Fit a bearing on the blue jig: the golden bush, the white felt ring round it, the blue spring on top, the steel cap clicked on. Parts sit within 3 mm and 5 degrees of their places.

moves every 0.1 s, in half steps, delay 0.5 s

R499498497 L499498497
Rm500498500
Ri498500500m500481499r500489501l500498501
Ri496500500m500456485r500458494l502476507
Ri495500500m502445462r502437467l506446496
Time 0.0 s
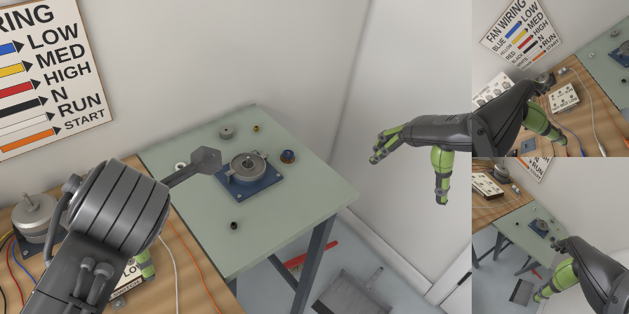C544 R571607351499600500435500576096t515488623i521606624m504606625r487607622l472604602e639608308 L463607319500600499565499424096t515512623i521394624m504394625r487393622l472396602e450587234

Rm502459456r503449447l507439468
Ri498500500m502482469r502476456l505461455
Rr501496479l501489465
Rm500499493l500501483
Rr500500498
Rr500501496l501500497 B501497501
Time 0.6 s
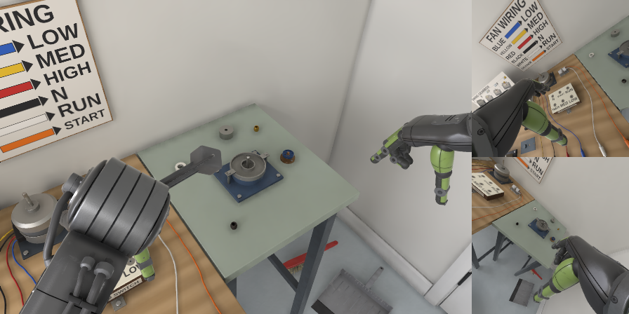C544 R571607351499600500435500576073t515488623i516605624m505548591r489543591l477550598e639608308 L463607319500600499565499424096t515512623i521394624m504394625r487393622l472396602e450587234

B505490503
Rr500500498 B510481507
Rr500500499 B515471510
B519462513
B523455516
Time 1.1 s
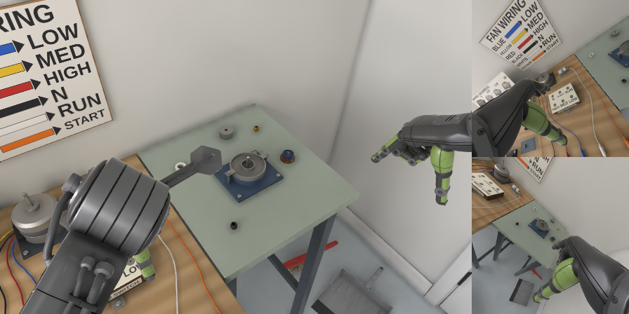C544 R571607351499600500435500576072t515488623i516605624m506544575r490539569l478539561e639608308 L463607319500600499565499424096t515512623i521394624m504394625r487393622l472396602e450587234

B526450518
B528447519
R501496496 B529445519
B529445519
B527447518
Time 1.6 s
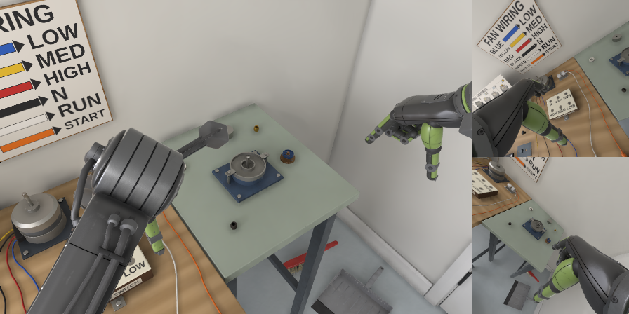C544 R571607366499600500432499574072t515488623i516605624m506544575r490540566l479539560e641608323 L465607330500600499568499427096t515512623i521394624m504394625r487393622l472396602e455587244

B525451517
B523456516
B519463513
B515471510
B510480507
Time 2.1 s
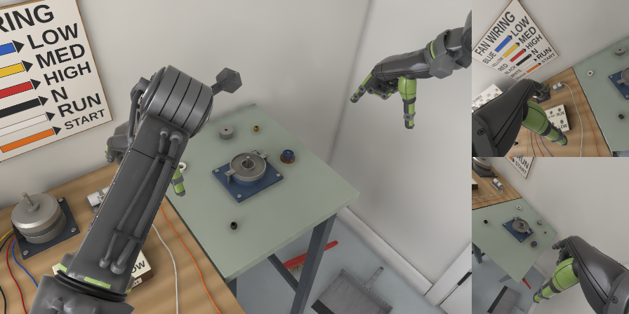C544 R572608398499600500427500569072t515488623i516605624m506544575r490540566l479539560e644608359 L469607355500600499573499432096t515512623i521394624m504394625r487393622l472396602e464587267

B505490504
hold
hold
hold
hold
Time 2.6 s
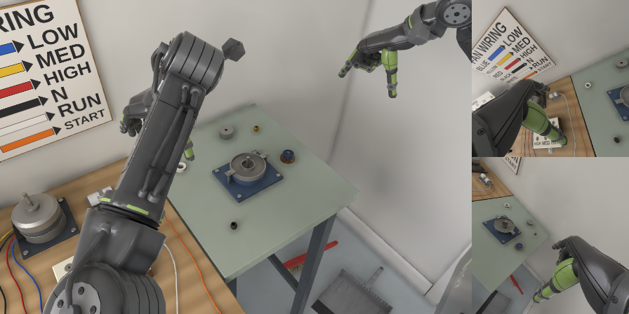C544 R571608420499600500424500565072t515488623i516605624m506544575r490540566l479539560e645608387 L470607372500600499576499435096t515512623i521394624m504394625r487393622l472396602e470587285

hold
hold
hold
hold
hold
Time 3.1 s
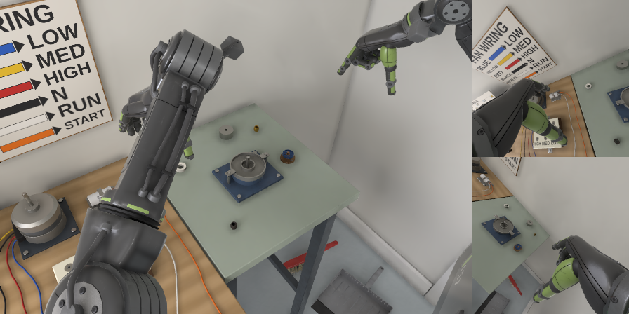C544 R571607420499600500424499565072t515488623i516605624m506544575r490540566l479539560e645608390 L470607372500600500577499436096t515512623i521394624m504394625r487393622l472396602e470587287

R498500499t500501500i500499500
R487510506500502500500t500512501i500489501
R472522513500506500500t500512501i500488501
R454536523500508500500t500515501i500485501
R441548528500510500500t500513500i500486500
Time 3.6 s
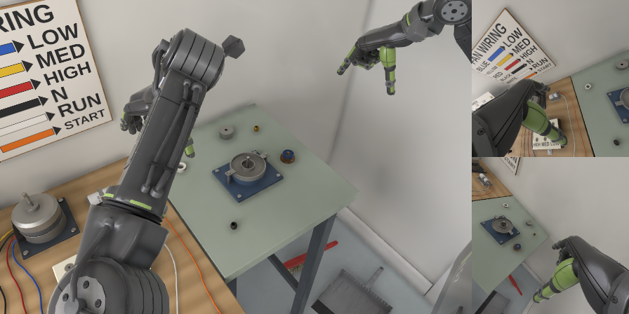C544 R571607421499600500424500565072t515488623i516605624m506544575r490540566l479539560e645608390 L470607373500600499577499436096t515512623i521394624m504394625r487393622l472396602e471587287

R430556533502510501500t500513500i500487500
R426560535502512501500t500513500i500488500
R424562536502512501500t500512500i500488500
R424562536502512501500t500510500i500488500
R424564536502512501500t500509500i500490500
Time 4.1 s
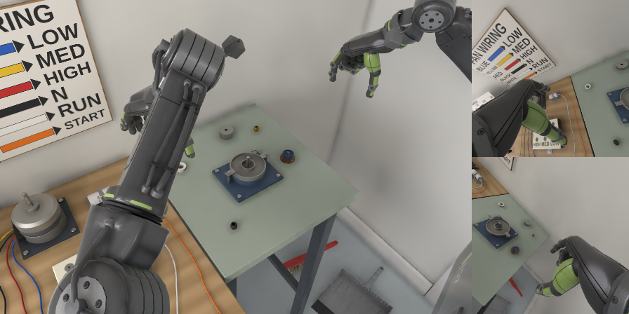C544 R563614426500600499427500568049t515503624i516590625m506544575r490540566l479539560e643607392 L470607373500600499577499436096t515512623i521394624m504394625r487393622l472396602e471587287

R425564537503512499500t500509500i499496500
R425566537503510499500t500503500i499496500
R425566537502510501500t500504500
R426566535502508501500t500507498i501491498m500500499r500500499l500500499
R430566533502506501500t500502500i500499500r500501500
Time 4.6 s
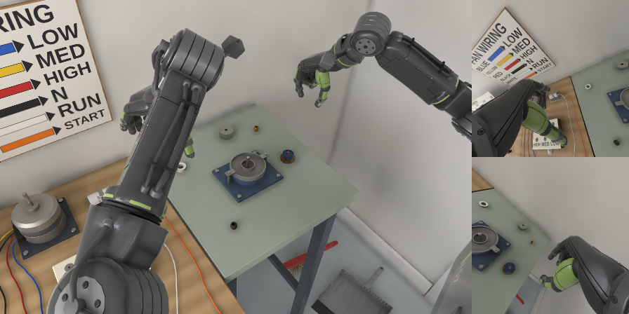C544 R544631437500600499434500576021t515521624i516570625m506543575r490540566l479539560e626615395 L470607373500600499577499436096t515512623i521394624m504394625r487393622l472396602e471587287

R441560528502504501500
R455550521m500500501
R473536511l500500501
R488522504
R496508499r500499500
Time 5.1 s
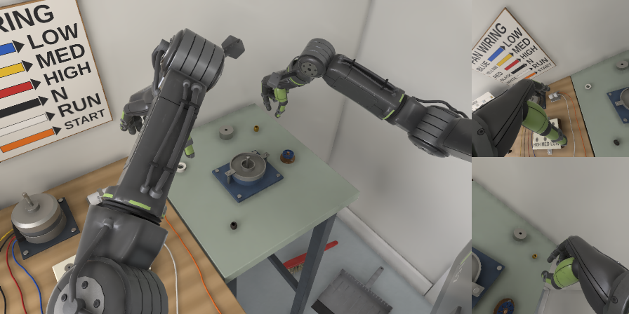C544 R524649447500600499441501581008t515530624i516562625m506543574r490540566l479539559e605622394 L470607373500600499577499436096t515512623i521394624m504394625r487393622l472396602e471587287

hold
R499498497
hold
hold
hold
